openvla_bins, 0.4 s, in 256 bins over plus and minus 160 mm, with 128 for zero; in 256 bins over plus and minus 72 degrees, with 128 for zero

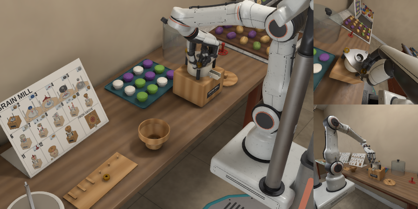R 179 -178 1897, 0 79 62, 77 -39 50, 20, tips 22 46 177, 34 87 178, 8 88 178, -14 57 94, -30 55 85. Base. Camera 1275, 1 -78 -63

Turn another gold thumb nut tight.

127 127 129 128 173 163 2 130 147 122 126 120 125 128 120 125 128 128 125 128 129 125 128 128 128
